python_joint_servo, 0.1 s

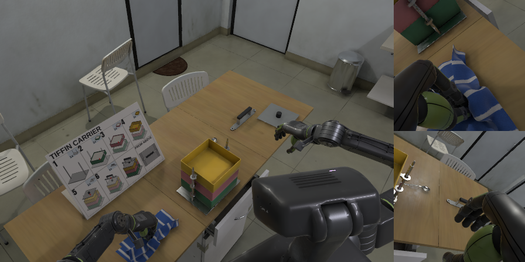R joints 69 97 -64 130 63 -53 43, 422 -379 267, 22 -1 -98, 98 1 22, 48, tips 15 15 124, 21 78 125, 4 79 125, -13 79 122, -28 81 109. L joints 73 50 -103 91 111 -37 -48, 453 166 16, -7 -2 -100, -30 95 0, 0, tips 14 -36 125, 21 -48 125, 4 -51 125, -13 -47 122, -28 -49 109. Torso joints 399. Base. Camera -76 281 1058, 62 -36 -69, -49 -87 1
right.servo_j([1.208, 1.697, -1.124, 2.268, 1.100, -0.917, 0.757])
right.gripper.move(0.048)
right.move_thumb(0.015, 0.015, 0.124)
right.move_index(0.021, 0.078, 0.125)
right.move_middle(0.004, 0.079, 0.125)
right.move_ring(-0.013, 0.079, 0.122)
right.move_little(-0.028, 0.081, 0.109)
left.servo_j([1.280, 0.864, -1.802, 1.581, 1.942, -0.640, -0.839])
left.gripper.move(0.000)
left.move_thumb(0.014, -0.036, 0.125)
left.move_index(0.021, -0.048, 0.125)
left.move_middle(0.004, -0.051, 0.125)
left.move_ring(-0.013, -0.047, 0.122)
left.move_little(-0.028, -0.049, 0.109)
torso.move(0.399)
base.move(0.000, 0.000, 0.000)

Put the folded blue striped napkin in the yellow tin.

right.move_index(0.021, 0.079, 0.125)
right.move_ring(-0.012, 0.079, 0.122)
left.servo_j([1.320, 0.890, -1.795, 1.625, 1.928, -0.672, -0.797])
left.move_thumb(0.017, -0.057, 0.119)
left.move_index(0.020, -0.039, 0.121)
left.move_middle(0.004, -0.048, 0.123)
left.move_ring(-0.013, -0.048, 0.122)
